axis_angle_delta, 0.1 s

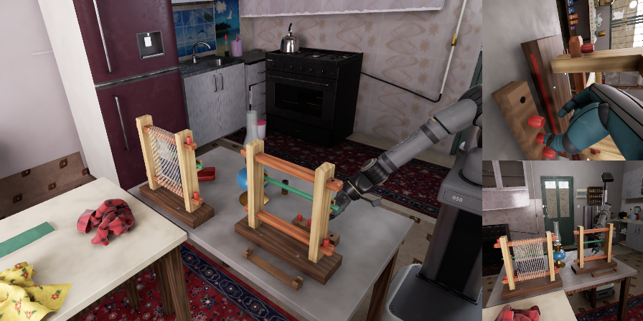R 526 -335 877, 0 -57 -82, 100 0 0, 18, tips 13 18 104, 13 61 105, 5 36 62. Base. Camera 1281 45 1532, -64 -61 -47, -68 73 -4

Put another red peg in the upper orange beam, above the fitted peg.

position: 0.1 0.0 -1.8; gripper: 1.9; thumb: 0.0 0.0 0.0; index: 0.0 0.0 0.0; middle: 0.0 0.0 -0.1
base: 0.0 0.0 0.0
